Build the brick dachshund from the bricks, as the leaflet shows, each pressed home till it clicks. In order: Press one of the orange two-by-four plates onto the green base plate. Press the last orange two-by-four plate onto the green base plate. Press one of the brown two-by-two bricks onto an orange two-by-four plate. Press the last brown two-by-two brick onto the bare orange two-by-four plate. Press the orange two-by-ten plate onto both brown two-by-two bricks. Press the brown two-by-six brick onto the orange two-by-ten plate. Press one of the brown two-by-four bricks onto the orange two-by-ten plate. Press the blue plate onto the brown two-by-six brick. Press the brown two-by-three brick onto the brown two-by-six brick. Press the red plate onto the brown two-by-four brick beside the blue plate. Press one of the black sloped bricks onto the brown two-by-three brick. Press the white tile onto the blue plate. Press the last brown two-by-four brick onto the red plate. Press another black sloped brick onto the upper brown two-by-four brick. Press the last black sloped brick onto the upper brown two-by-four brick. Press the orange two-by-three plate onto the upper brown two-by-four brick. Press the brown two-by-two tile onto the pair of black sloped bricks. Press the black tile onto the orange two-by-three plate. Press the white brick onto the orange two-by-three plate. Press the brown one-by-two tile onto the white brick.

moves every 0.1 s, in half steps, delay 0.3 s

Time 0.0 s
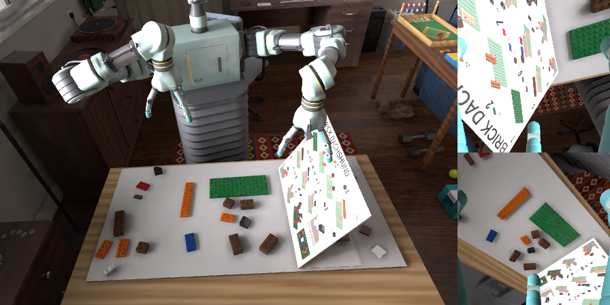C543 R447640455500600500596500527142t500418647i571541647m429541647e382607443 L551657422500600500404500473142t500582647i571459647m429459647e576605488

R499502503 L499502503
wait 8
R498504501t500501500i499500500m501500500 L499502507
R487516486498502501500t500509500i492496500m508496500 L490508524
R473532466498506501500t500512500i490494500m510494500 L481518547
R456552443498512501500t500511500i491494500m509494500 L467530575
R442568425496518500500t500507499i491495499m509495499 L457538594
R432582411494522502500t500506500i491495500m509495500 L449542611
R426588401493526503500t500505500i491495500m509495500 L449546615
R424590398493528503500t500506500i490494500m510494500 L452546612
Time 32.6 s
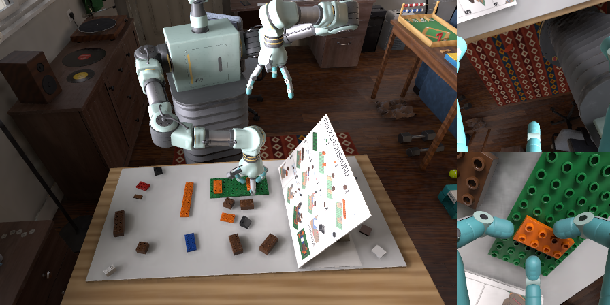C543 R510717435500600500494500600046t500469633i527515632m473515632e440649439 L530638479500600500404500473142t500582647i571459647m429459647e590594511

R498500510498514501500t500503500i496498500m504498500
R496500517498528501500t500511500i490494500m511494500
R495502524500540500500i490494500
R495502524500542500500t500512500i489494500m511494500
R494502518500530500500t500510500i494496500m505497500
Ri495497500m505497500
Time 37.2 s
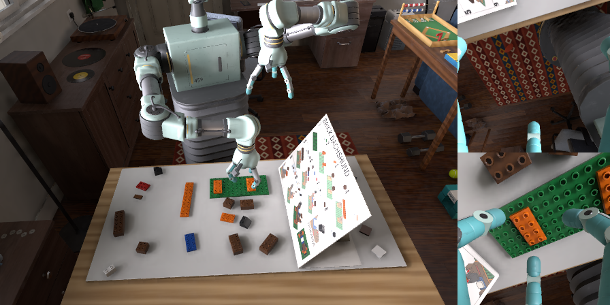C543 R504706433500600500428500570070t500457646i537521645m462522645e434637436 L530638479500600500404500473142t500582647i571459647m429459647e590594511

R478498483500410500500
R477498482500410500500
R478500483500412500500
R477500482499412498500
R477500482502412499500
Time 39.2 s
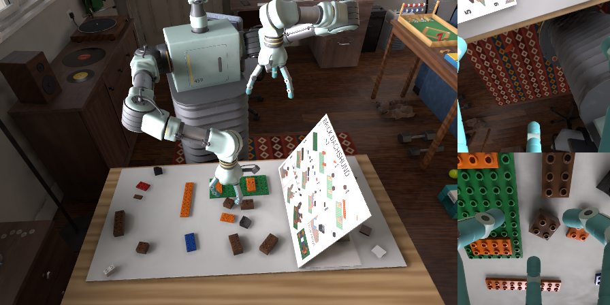C543 R491710421500600500453500412070t500457646i537521645m462522645e425629434 L530638479500600500404500473142t500582647i571459647m429459647e590594511

R496536502
R496528502500500500500
R496522502
R499512503
hold
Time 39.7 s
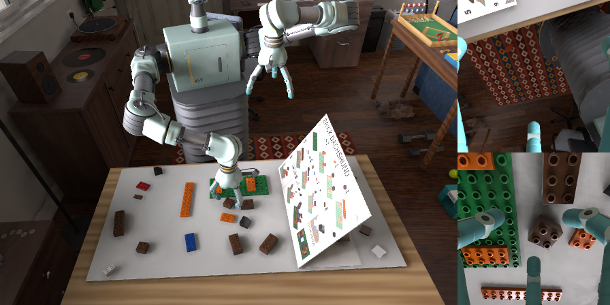C543 R490716421500600500453500412070t500457646i537521645m462522645e426633434 L530638479500600500404500473142t500582647i571459647m429459647e590594511

hold
hold
Ri492495501m508495501
Ri494496503m506497503
Ri494496503m506497503
Ri494496502m506496502
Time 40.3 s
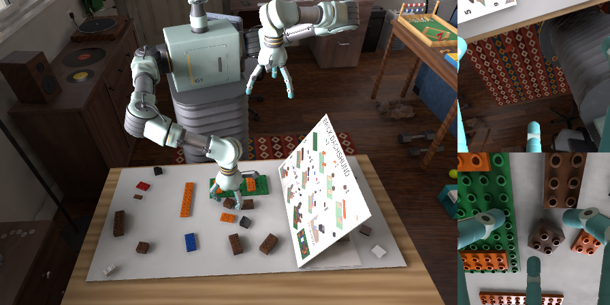C543 R491717421500600500453500412067t500458645i535520646m464521646e426634434 L530638479500600500404500473142t500582647i571459647m429459647e590594511

Ri494497502m506496502
Ri492496501m508496501
Ri491495500m509495500
Ri490494499m510494499
Ri489494498m511494498
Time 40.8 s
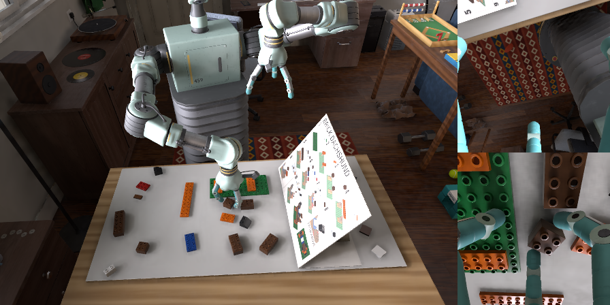C543 R491717421500600500453500412053t500458645i526515650m474515650e426634434 L530638479500600500404500473142t500582647i571459647m429459647e590594511

Ri488495497m512494497
Rm512496497
Ri489498497m511498497
Ri489499497
hold
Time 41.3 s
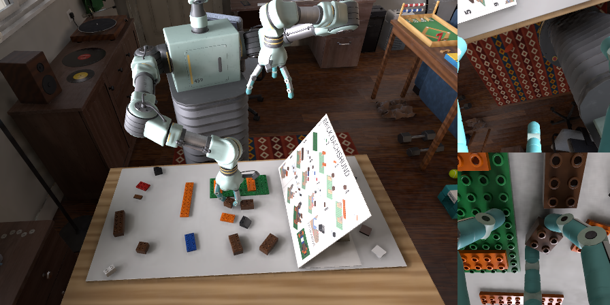C543 R491717421500600500453500412044t500457646i521509650m478509650e426634434 L530638479500600500404500473142t500582647i571459647m429459647e590594511

R496490502500498500500
R495468504500494500500
R484450520500480500500
R467444545500462500500
R451454569500444500500
R441468581502436499500
R444486578502438499500
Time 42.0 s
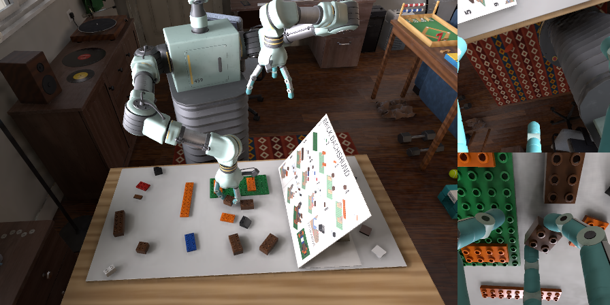C543 R489711424500600500462500408044t500457646i521509650m478509650e423628434 L530638479500600500404500473142t500582647i571459647m429459647e590594511

R451500569502450499500
R463514551500464500500
R478524531500480500500
R489526515
hold
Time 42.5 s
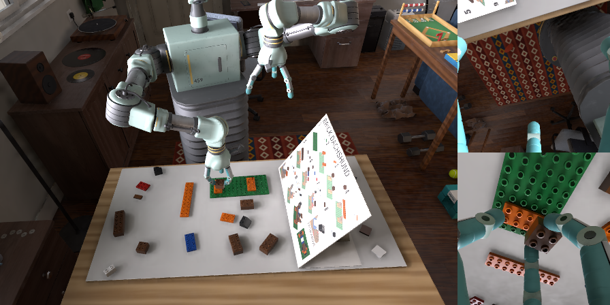C543 R479707438500600500501500400044t500457646i521509650m478509650e414623434 L530638479500600500404500473142t500582647i571459647m429459647e590594511

hold
hold
R498502501500500500500
hold
hold
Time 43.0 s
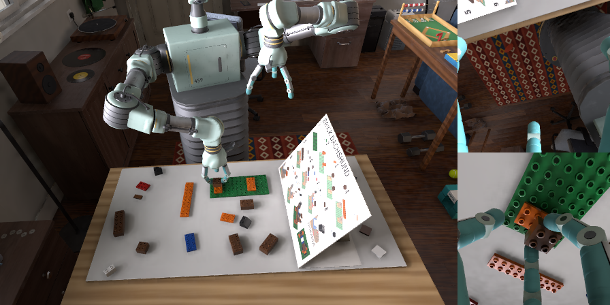C543 R478710440500600500505500400044t500457646i521509650m478509650e413624434 L530638479500600500404500473142t500582647i571459647m429459647e590594511

R500504504498498501500
R501508508
R499512509498496501500
R498512505
R496512502
hold
R498508501
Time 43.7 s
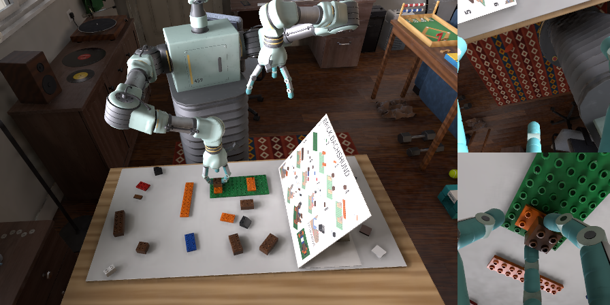C543 R478712441500600500506500400044t500457646i521509650m478509650e414625434 L530638479500600500404500473142t500582647i571459647m429459647e590594511

R498506501
R499506503
R502504504
R500508504
R499512503
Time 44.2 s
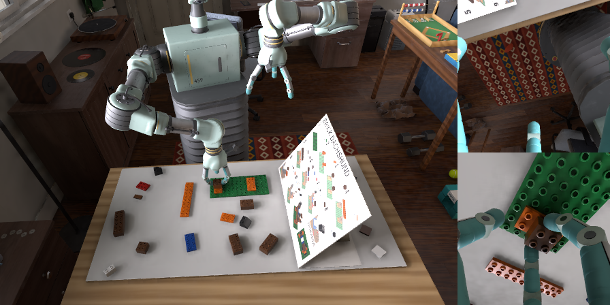C543 R478713441500600499506499400044t500457646i521509650m478509650e414626434 L530638479500600500404500473142t500582647i571459647m429459647e590594511

hold
hold
hold
Ri509505500m491505500
Ri507504499
Ri507504499
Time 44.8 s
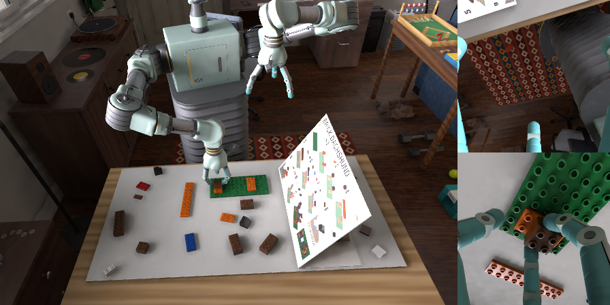C543 R478714441500600499506499400043t500457646i521509650m478509650e415626434 L530638479500600500404500473142t500582647i571459647m429459647e590594511

Ri507505499m492506499
Ri507506499m495506498
Ri507506499m495506498
Ri505505499m497504498
Ri503503499
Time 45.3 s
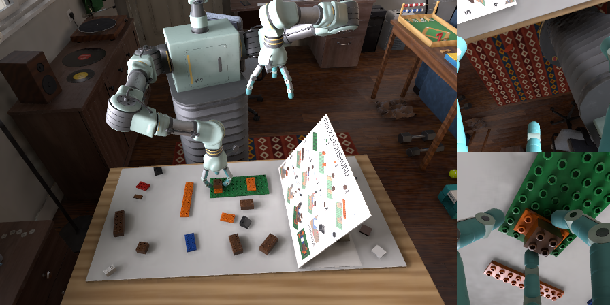C543 R478714441500600500506500400062t500457646i532516648m467518649e415627434 L530638479500600500404500473142t500582647i571459647m429459647e590594511

Ri501502499
hold
hold
R499490503t500506494i495497490m505497490
R499480503t500510490i492495486m508496486
R498470501t500511488i493496488m507496488e489484500
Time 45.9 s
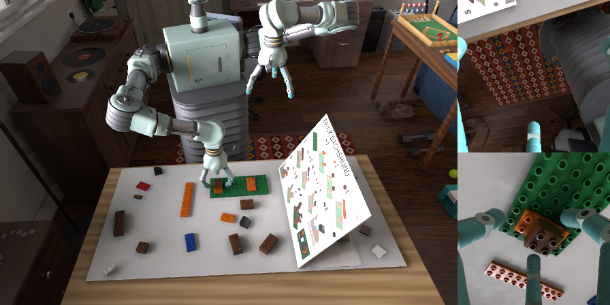C543 R478714441500600499506500400067t500457645i535520646m465520647e415627434 L530638479500600500404500473142t500582647i571459647m429459647e590594511

R498470501502500499500t500509493i492496494m508496494e492484501
R498478501i491495498m509495498e489490500
Rt500503499i489494499m511494499e498492501
Rt500503499i489494500m511494500
Rt500506500i496497500m504497500
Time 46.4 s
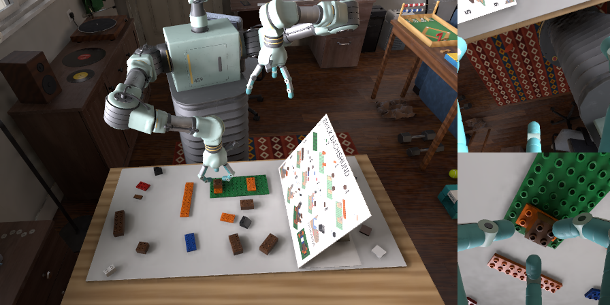C543 R478709441500600500506500400035t500472633i521512633m479513633e413624434 L530638479500600500404500473142t500582647i571459647m429459647e590594511

Rt500510500i496497500m504497500
R498502501500498500500t500512500i497498500m503498500
R497508499500486500500t500500499i496498498m504498498
R498514496500472500500t500504496i489494493m511494493
R498520494500460500500t500500499i499500499m501499499
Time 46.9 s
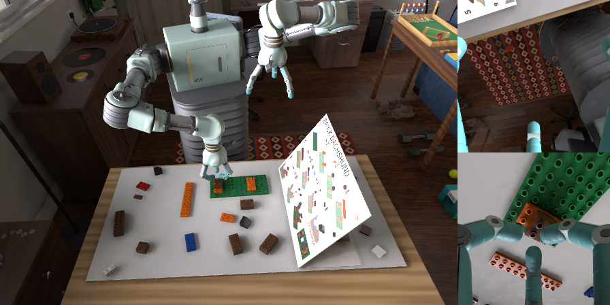C543 R478709441500600500507500400016t500483633i513507633m487507633e413624434 L530638479500600500404500473142t500582647i571459647m429459647e590594511

R500520494500458500500t500506498i496498497m505497497
R498518496500470500500t500501502i504503503m496502503
R499516498t500501501i500500501m500500501
R498516501t500503498i495497497m504498497
R498516501t500501501i502501502m498502502
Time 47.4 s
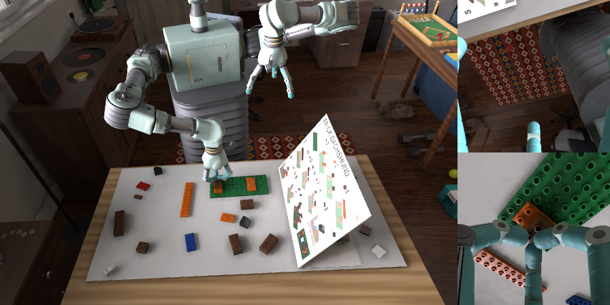C543 R478712440500600501531501405007t500486631i509505630m491505631e414625434 L530638479500600500404500473142t500582647i571459647m429459647e590594511

R498516501
R499518503
R499522503i504502503m496502503
R498526501t500498502i504502503m496503503
R496522502t500498503i505502503m496503503
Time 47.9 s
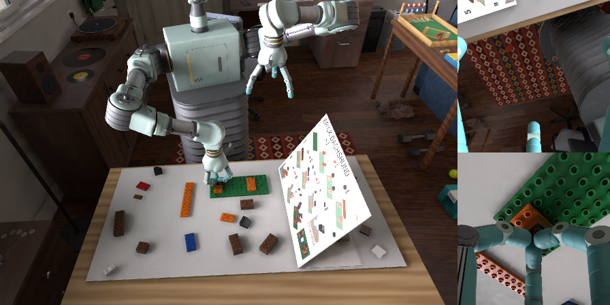C543 R478714440500600500531500405005t500488631i509505631m492505631e415626434 L530638480500600500404500473142t500582647i571459647m429459647e590594511

R496522502i505503504m495503504
Rt500497504i506503505
R496518502m494503505
R496508502t500496505i507503506
R496494502m493504506
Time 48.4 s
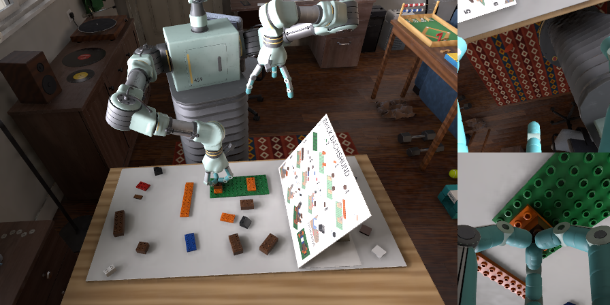C543 R478715440500600500531500405005t500489630i509506630m491505630e415627434 L530638480500600500404500473142t500582647i571459647m429459647e590594511

R496480502t500495505i508503506
R496468502
R492456497t500500499i503501502
R488454492t500502498i497499498m503499498
R488466492t500502498i495498497m504498497
hold
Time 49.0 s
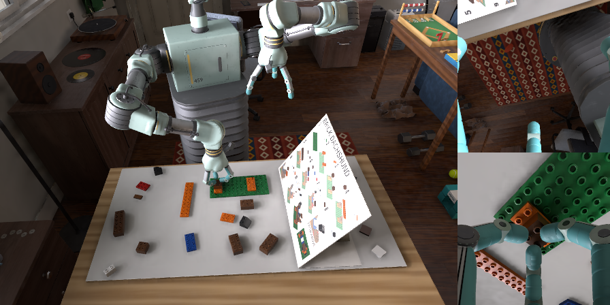C543 R478711439500600500531501405018t500484635i516509636m485509636e414623434 L530638479500600500404500473142t500582647i571459647m429459647e590594511

Rt500501499i498499498
Rm501499499
R498502501
hold
R491496493500504500500t500492500i507504500m493504500
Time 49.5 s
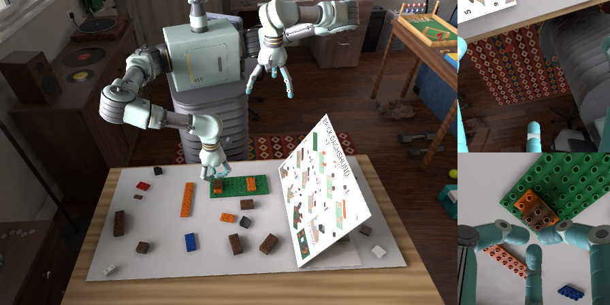C543 R476706438500600500531501405011t500487633i512507633m488507633e412620434 L530638479500600500404500473142t500582647i571459647m429459647e590594511

R480484478500516500500t500483500i515509500m485508500
R462478455500534500500t500480505i521512508m479512508
R441482434499552498500t500481511i517510511m483510511
R428492418499568498500t500487511i511506509m489507509
R423500411498578501500i506504506m494504506
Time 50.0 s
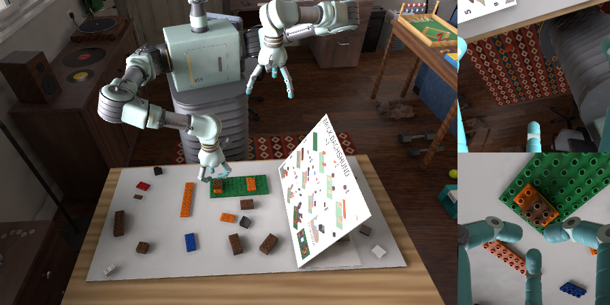C543 R473703434500600501521501402048t500468636i528516637m472516638e409619435 L530638479500600500404500473142t500582647i571459647m429459647e590594511

R425504415498582501500t500497502i503502503m497502503
R428504418499584503500
R432504420500584500500
R435504423500584500500t500499500
R436504425500582500500
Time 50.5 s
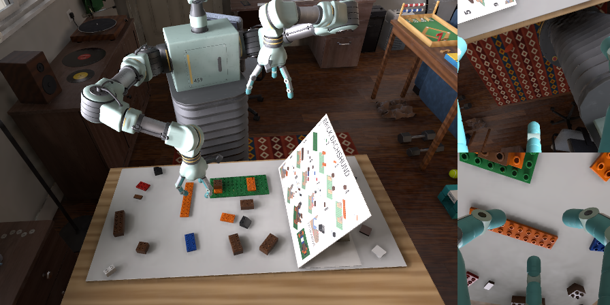C543 R457703416500600500465500406069t500458645i537522645m463522646e395620436 L530638479500600500404500473142t500582647i571459647m429459647e590594511

R436504425498582501500
R435504423498582501500 L499502503
R435504423498584501500
R432506422498584501500
R431506419498584501500
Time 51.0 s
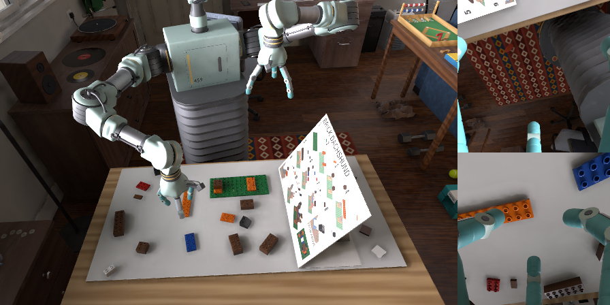C543 R445703401500600500422500437070t500457645i537522645m463522646e388623438 L529638479500600500404500473142t500582647i571459647m429459647e590594511

R428508418498580501500
R427508416498576501500
R432510422500566500500
R441518434500554500500
R458524453498538501500
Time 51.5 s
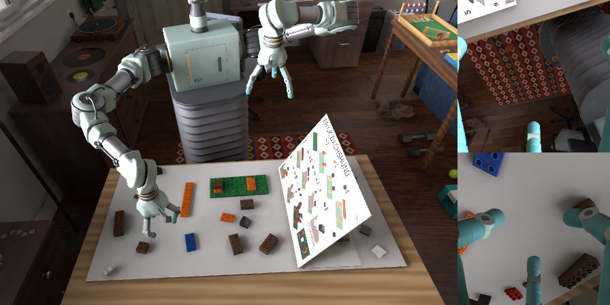C543 R430704384500600500400500492070t500457645i537522645m463522646e388627438 L529638479500600500404500473142t500582647i571459647m429459647e590594511

R476532475498522501500
R492528491
R497518499
hold
hold
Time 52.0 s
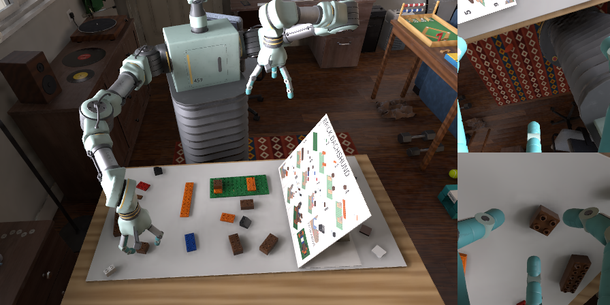C543 R422710374500600500402500520070t500457645i537522645m463522646e392633436 L529638479500600500404500473142t500582647i571459647m429459647e590594511

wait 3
R502502506
hold
hold
R500500504
hold
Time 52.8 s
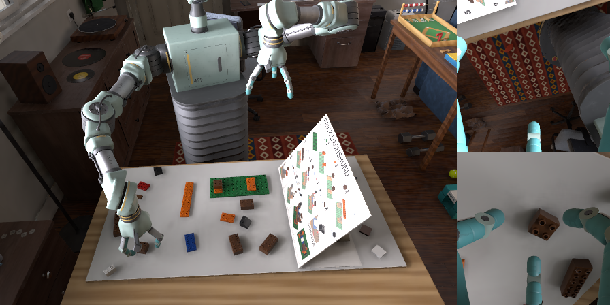C543 R422710374500600500402500519070t500457645i537522645m463522646e392634436 L529638479500600500404500473142t500582647i571459647m429459647e590594511

hold
R499514503
R499528503
R500538504
R500534504
R500526504
R500520504
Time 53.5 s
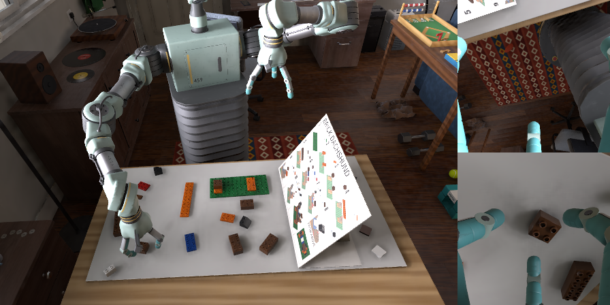C543 R422714374500600500402500519070t500457645i537522645m463522646e393636436 L529638479500600500404500473142t500582647i571459647m429459647e590594511

hold
R501506502
hold
hold
hold
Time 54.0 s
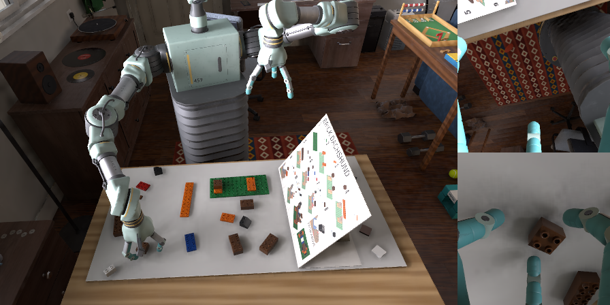C543 R422717374500600500402500519070t500457645i537522645m463522646e394638436 L529638479500600500404500473142t500582647i571459647m429459647e590594511

Ri492495501m509495501
Ri494496503m506496503
Ri494496502m506496502
Ri494496502m506496502
Ri494496502m507496502
